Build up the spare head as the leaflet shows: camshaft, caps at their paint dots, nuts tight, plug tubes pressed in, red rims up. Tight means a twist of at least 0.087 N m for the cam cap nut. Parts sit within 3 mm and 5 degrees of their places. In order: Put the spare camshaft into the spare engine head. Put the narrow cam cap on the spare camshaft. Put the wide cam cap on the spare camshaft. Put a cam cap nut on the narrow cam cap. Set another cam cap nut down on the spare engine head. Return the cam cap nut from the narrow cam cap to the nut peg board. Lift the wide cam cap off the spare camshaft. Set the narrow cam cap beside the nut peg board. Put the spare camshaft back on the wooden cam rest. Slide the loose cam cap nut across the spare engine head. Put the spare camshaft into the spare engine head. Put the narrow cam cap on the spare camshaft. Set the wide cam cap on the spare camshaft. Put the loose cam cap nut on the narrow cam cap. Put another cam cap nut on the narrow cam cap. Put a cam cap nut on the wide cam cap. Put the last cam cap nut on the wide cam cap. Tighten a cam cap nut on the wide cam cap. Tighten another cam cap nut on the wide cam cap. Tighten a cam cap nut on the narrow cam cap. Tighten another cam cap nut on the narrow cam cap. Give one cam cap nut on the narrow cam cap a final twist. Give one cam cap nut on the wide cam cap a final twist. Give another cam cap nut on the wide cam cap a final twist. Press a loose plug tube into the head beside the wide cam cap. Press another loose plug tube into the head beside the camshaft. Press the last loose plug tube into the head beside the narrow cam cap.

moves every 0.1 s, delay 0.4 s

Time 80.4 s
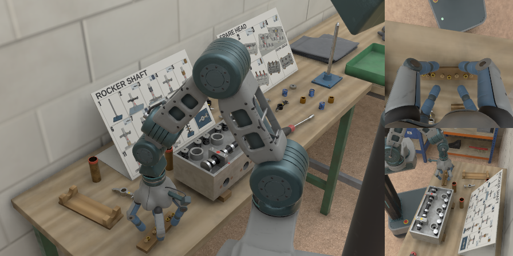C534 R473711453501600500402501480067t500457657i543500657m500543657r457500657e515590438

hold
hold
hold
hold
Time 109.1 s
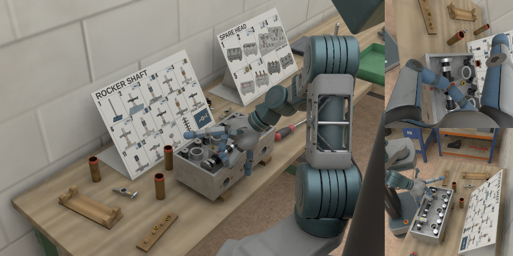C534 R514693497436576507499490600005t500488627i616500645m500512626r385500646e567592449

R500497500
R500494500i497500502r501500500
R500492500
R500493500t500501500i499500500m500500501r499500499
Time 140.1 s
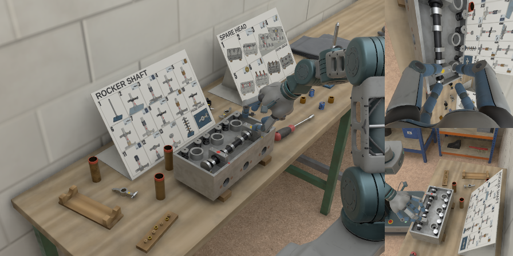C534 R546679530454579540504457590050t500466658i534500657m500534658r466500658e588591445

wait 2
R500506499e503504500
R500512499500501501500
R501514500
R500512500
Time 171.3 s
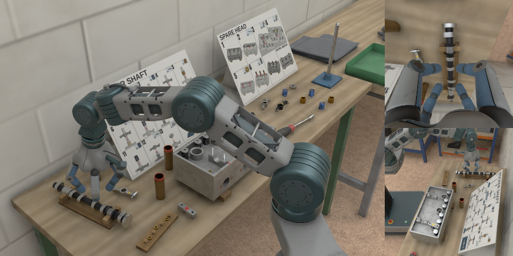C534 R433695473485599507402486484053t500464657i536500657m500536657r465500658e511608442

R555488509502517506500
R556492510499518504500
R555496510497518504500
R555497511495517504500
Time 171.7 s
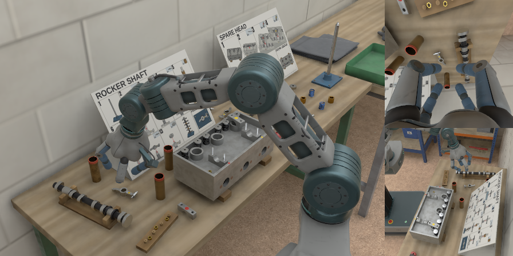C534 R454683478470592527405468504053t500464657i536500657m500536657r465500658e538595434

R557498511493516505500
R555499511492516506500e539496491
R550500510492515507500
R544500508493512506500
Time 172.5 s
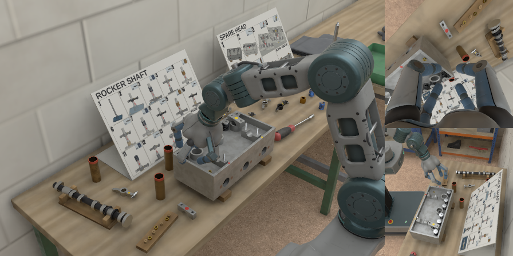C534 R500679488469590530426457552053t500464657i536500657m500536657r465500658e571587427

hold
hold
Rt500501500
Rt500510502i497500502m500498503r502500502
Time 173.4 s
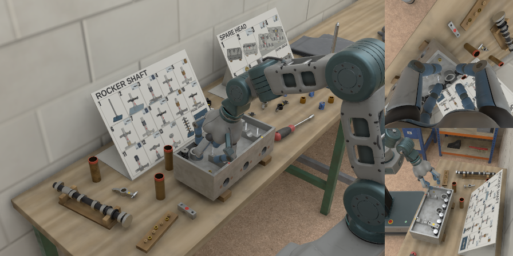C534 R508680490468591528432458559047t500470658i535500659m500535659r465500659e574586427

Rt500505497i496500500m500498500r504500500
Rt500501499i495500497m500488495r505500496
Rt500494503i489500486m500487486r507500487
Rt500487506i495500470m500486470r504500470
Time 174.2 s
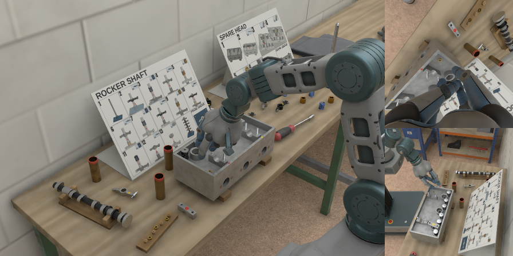C534 R508680490469591528432458559000t500520648i517500661m500529664r481500661e574586427

Rt500498500i502500496m500500494r499500496
Rm500501498
Rt500485506i507500508m500507510r493500510
Rt500457510i528500527m500528528r472500528
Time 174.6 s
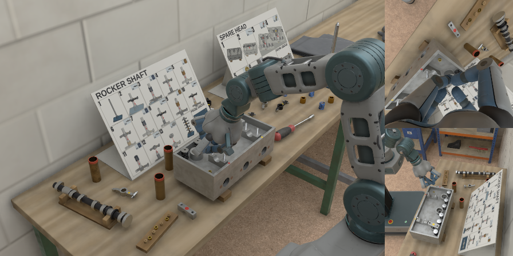C534 R508680490468591528432458559000t500502657i519500629m500520629r480500627e574586427

Rt500427505i556500532m500556532r444500533
Rt500424495i564500521m500565521r435500522
Rm500548507
Rt500474492
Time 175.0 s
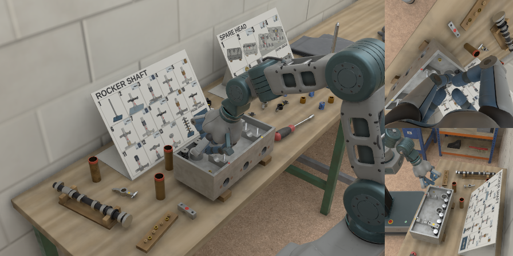C534 R508680490469591528432458559012t500493661i524500631m500524631r477500630e574586427

Ri510500498m500510498r491500497
Rm500504499r497500499
R499499499499500501500r498500499
R495497497493500502500
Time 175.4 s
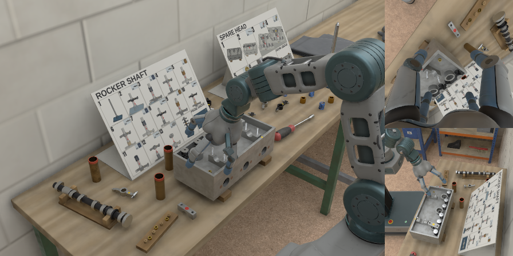C534 R508680490469591528432458559157t500412660i587500659m500588659r412500659e574586427

R491495494488501502500
R487495492483501503500
R485494490480501504500
R485493490479502503500
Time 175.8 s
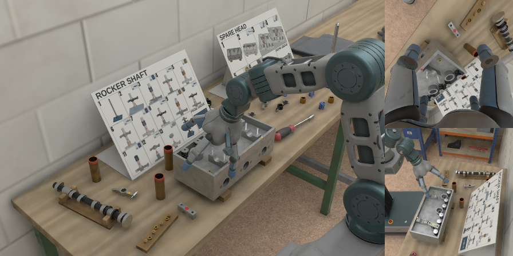C534 R508679489468591527432458560160t500406658i593500658m500594657r407500658e574587428

R485493490479502503500
R484494490479501503500
R485496490479501503500
R488505492482501502500
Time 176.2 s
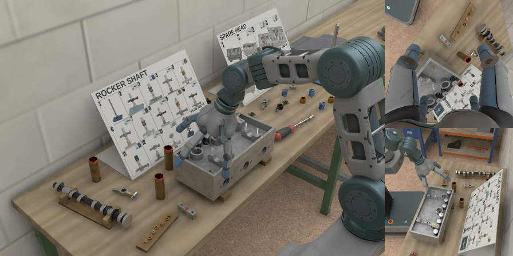C534 R501676484464593500435475572160t500406658i593500658m500594657r406500657e570589436

R491514494486500502500
R495519496492500501500
R498519498
R499512498
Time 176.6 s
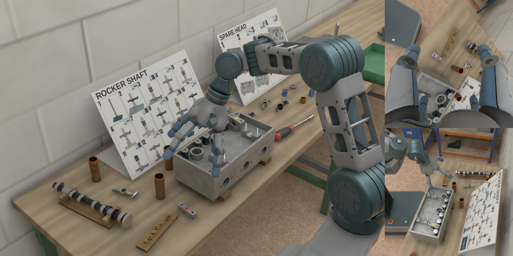C534 R496675480462590478437493578160t500406658i593500658m500594657r406500657e564594449

R500504500
hold
hold
hold
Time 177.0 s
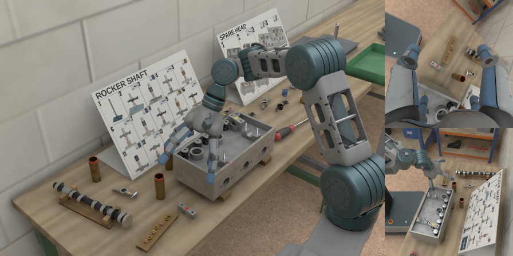C534 R494682478461587469437500578160t500406658i593500658m500594657r406500657e561597454

R500501500
R500503500
R500505499
R500505500
R500505500
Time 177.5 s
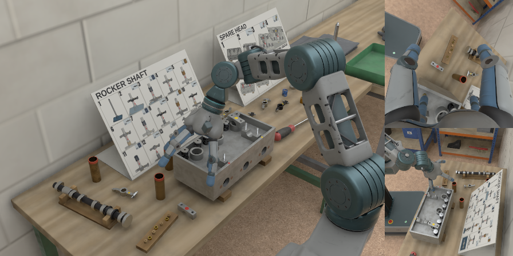C534 R494682478461587469437500578160t500406658i593500658m500594657r406500657e561597454

R500504500
R500504500
R500504500
R500500500
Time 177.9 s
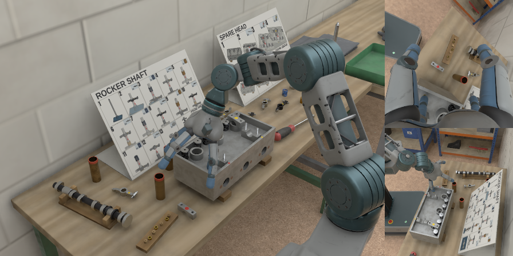C534 R494684478461587469437500578160t500406658i593500658m500594657r406500657e561598454

hold
hold
hold
hold
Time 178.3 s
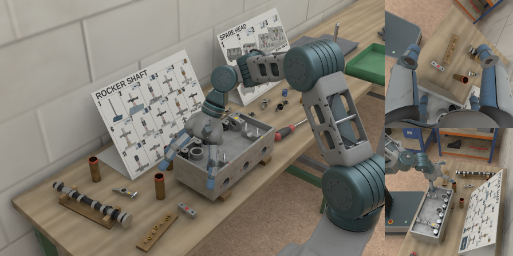C534 R494685478462587469437500578160t500406658i593500658m500594657r407500657e561598454

hold
R498500503
R496500506
R495500507
R495500507
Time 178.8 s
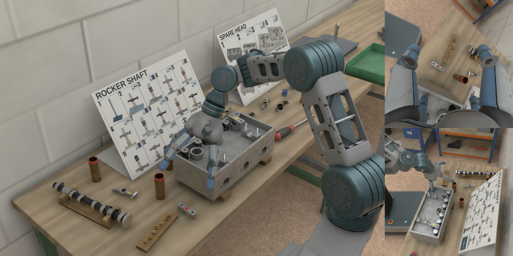C534 R494685478461587469437500578160t500406658i593500658m500594657r407500657e561598455

R495500507
R495501507
R496501508
R496500508
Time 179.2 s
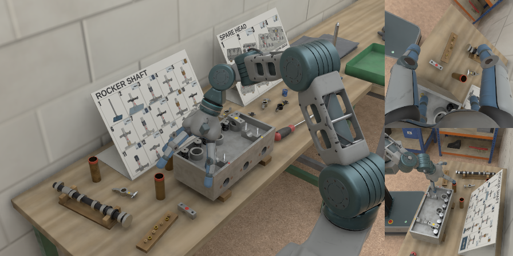C534 R492685481461587469437500578160t500406658i593500658m500594657r407500657e559599457

R496500508
R496500507
hold
R499500501
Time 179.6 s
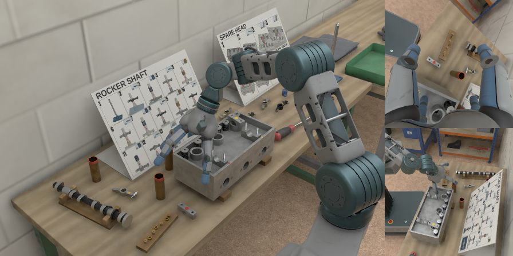C534 R490685484461587469437500578160t500406658i593500658m500594657r407500657e557601460

hold
hold
R501497497501499499500
R502496494503498498500
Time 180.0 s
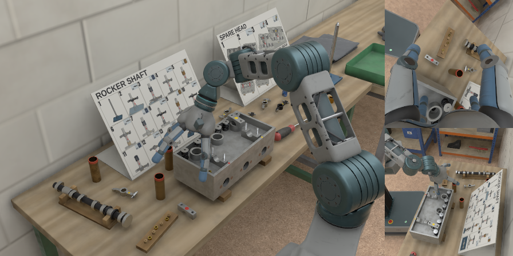C534 R489685486461587469437500578160t500406658i593500658m500594657r407500657e556602461

R503499492504497496500
R503503491505496495500
R503505490505495495500
R504505489505496495500
R503504490505496495500
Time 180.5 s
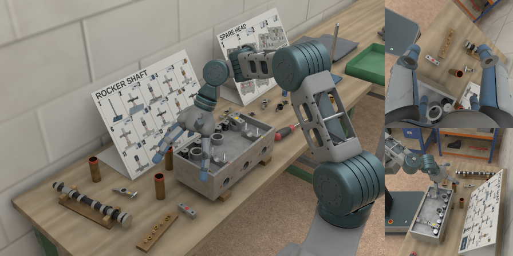C534 R490685484465589471435499576160t500406658i593500658m500594657r407500657e556600458

R503504490505496494500
R503505490505496494500
R503505489505495494500
R503505489505495494500
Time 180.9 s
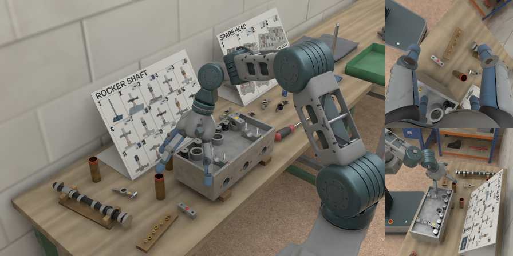C534 R492687480473593476430498572160t500406658i593500658m500594657r407500657e556597453

R503505490505496494500
R503504491504496495500
R503505492503497496500
R502505496502498497500
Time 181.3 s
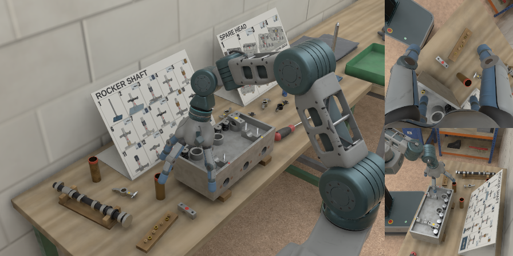C534 R493689476481596481426499567160t500406658i593500658m500594657r407500657e554595447

R500505498
R499505500
R500505500
hold
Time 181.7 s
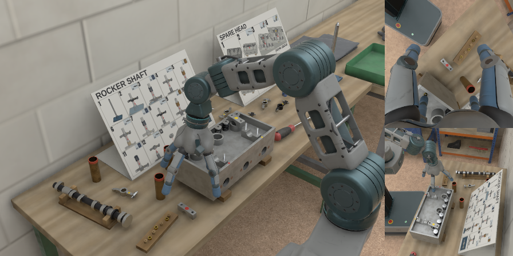C534 R495691473488598485423500563160t500406658i593500658m500594657r407500657e553594444

hold
R500502500
hold
hold
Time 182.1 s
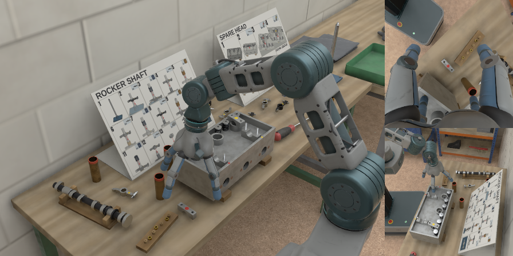C534 R495693472489598486422500563160t500406658i593500658m500594657r406500657e552595444

R498501503
R496501506
R495502508
R495502507
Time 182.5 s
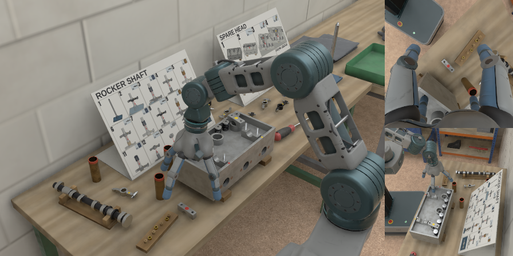C534 R495693472489598486422500563160t500406658i593500658m500594657r406500657e552595444

R495501508e498507506
R495501508499499501500r501500501
R496501508499498502500
R496501508499498502500
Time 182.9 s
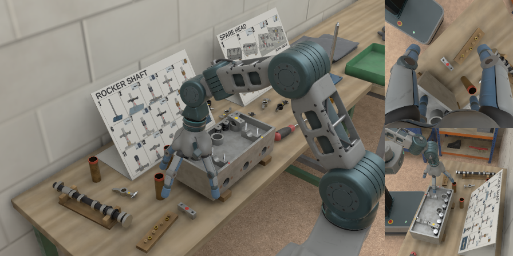C534 R493693475490598486423501563160t500406658i593500658m500594657r406500657e550596446

R497501507499498502500r502500501
R498501506498498502500
R499501504
R499501502499499501500
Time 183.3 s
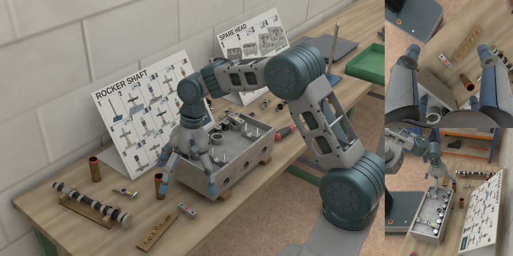C534 R491693478489598486422500562160t500406658i593500658m500594657r405500657e549598448

Rr502500500
R500502500
R500502501
R500501504
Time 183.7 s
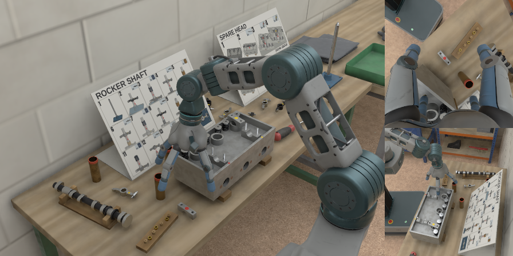C534 R491693480488598485421500561160t500406658i593500658m500594657r406500658e549599449

R499501507
R500501509r501500501
R501501509
R503501508
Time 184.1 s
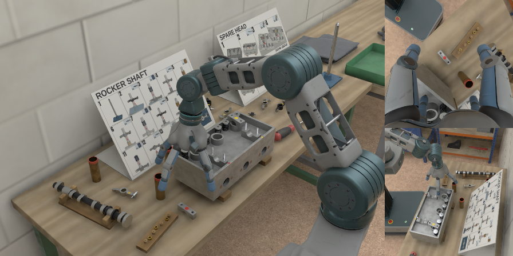C534 R491693480488598485420500561160t500406658i593500658m500594657r407500657e549599450

R504501508498500501500r499500500
R504500507497500502500
R504500506r497500499
R505501506498500502500
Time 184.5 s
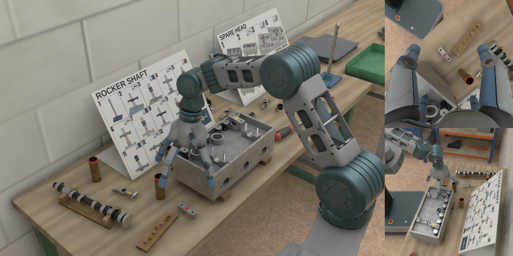C534 R491692484488598485420500560160t500406658i593500658m500594657r409500658e548600452

R505501507
R506501508498500501500r497500499
R505501508
R505501508
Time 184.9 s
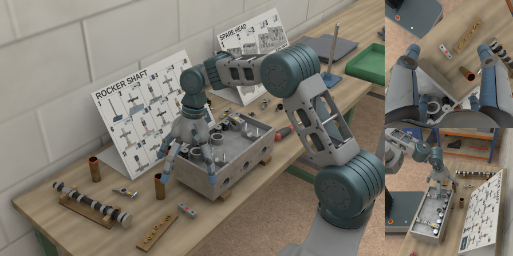C534 R492692486487598483420500560160t500406658i593500658m500594657r408500658e549600454

R506502508
R506502507r499500499
R507502507
R507502507
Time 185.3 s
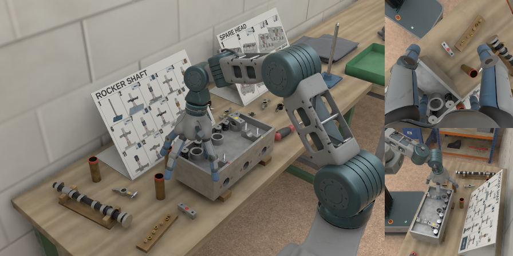C534 R494692490486597482420500560160t500406658i593500658m500594657r406500658e550601456

R508501506
R508501505
R508501505
hold
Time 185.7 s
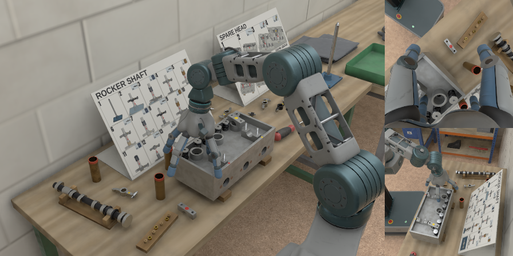C534 R497692493486597482420500560160t500406658i593500658m500594657r406500657e551602458

Rr501500500
hold
hold
R501489500
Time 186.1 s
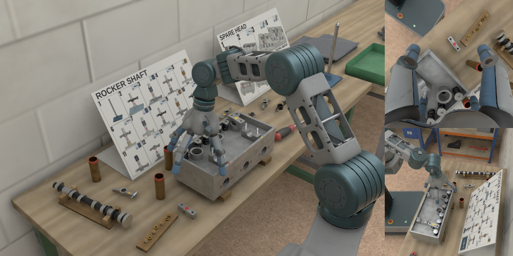C534 R500692495486597482420500560160t500406658i593500658m500594657r406500657e553602458

R500475500500500501500r500500501
R495463499503499501500
R488461496507497502500t500506500i494500500m500494500r508500501
R473474490517493504500t500512500i488500500m500488500r513500500
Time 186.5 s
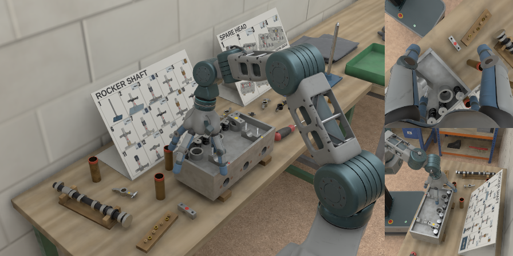C534 R500690495486597482420500560160t500406658i593500658m500594657r406500657e553601458

R461490485526489505500t500511500i488500500m500488500
R454498483529486504500t500511499i489500499m500489499r510500499
R449501483527484502500t500511500i489500500m500489500r511500500
R446503483521483501500t500511500i489500500m500488500r512500500
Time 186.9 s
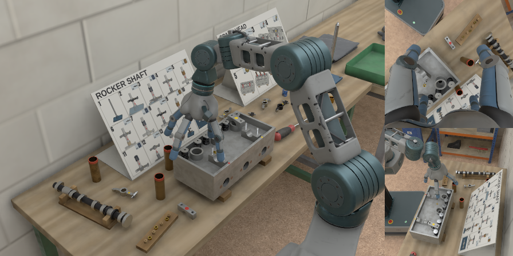C534 R494676494483598493418489556157t500412658i588500658m500588658r413500658e554595450

R444503483515482500500t500512500i488500500m500488500r512500500
R444505484508482497500t500511500i489500500m500488500r511500500
R443507485503482495500t500511500i489500500m500488500r511500500
R444511485498482492500t500512500i489500500m500488500r512500500
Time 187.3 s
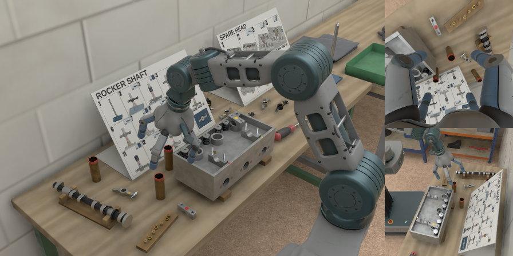C534 R473676487475594523409469528128t500427658i574500658m500574658r426500658e548592437

R445514485494482489500t500512500i488500500m500488500r512500500
R446519487490483485500t500512500i488500500m500488500r512500500
R448525488488484482500t500512500i488500500m500488500r512500500
R460531490489487485500t500512500i488500500m500488500r512500500
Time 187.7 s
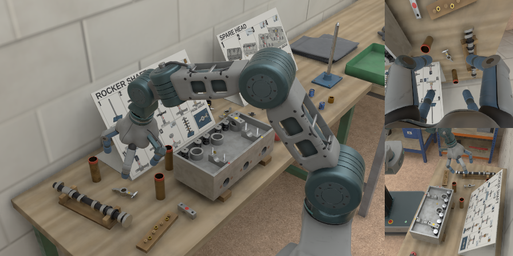C534 R449679479476595521403475501100t500441658i561500658m500560658r439500658e529598438

R474534493492491490500t500511500i488500500m500488500r512500500
R489529498496496496500t500506500i494500500m500495500r506500500
R497522500t500503500i494500500m500495500r506500500
R500512500t500503499i496500499m500496499r504500499e501507502
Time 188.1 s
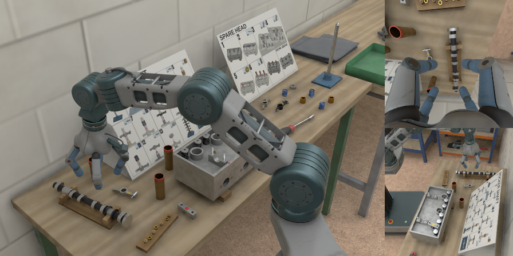C534 R429689473496600503402497480071t500456658i547500658m500547658r453500658e498614444

Rt500506498i491500497m500491497r509500497
Rt500500499i498500500m500498500r502500500
R500500500500500500500t500498501
R500501500t500497501
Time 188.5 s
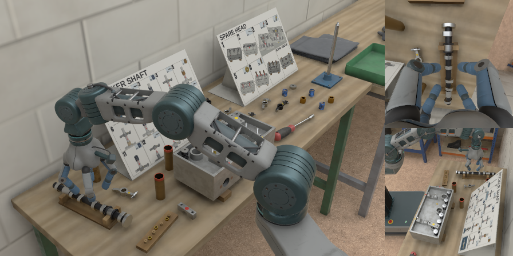C534 R426699472500600499403500476057t500463658i539500658m500539658r461500658e491621445

R500508500
R500516500
R500521500501500500500
R500522500
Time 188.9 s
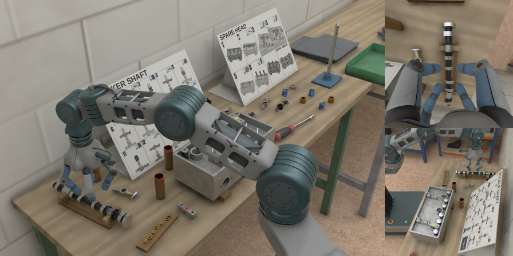C534 R426699472500600499403500476054t500463657i537500657m500537657r464500657e492621446

R500521500
R500519500
R500516500
R500513500
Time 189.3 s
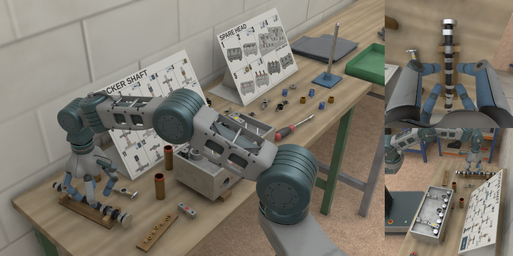C534 R426707472500600500403500476055t500463657i537500658m500537657r463500658e490624446

R501509500
hold
hold
Rt500505500i495500500m500495500r505500500
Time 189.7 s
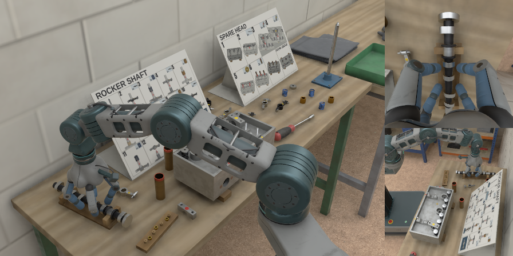C534 R426715472500600500403500476055t500463657i537500658m500537657r463500658e489627446

Rt500512500i488500500m500488500r512500500
Rt500512500i488500500m500488500r512500500
Rt500512500i487500500m500488500r513500500
Rt500512500i487500500m500488500r513500500
Rt500501499i495500499m500496499r507500499
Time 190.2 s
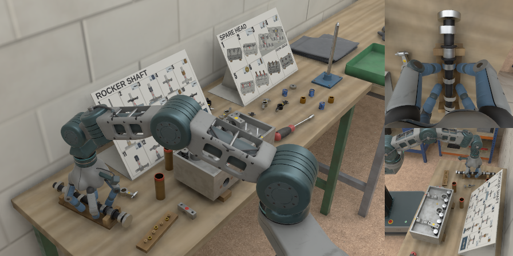C534 R426715472500600500403500476050t500466657i535500658m500535657r465500658e489627446

Rt500507495i487500493m500487493r512500493
Rt500516490i474500484m500475484r524500484
Rt500523487i466500477m500466478r533500477
Rt500521488m500468479r532500479
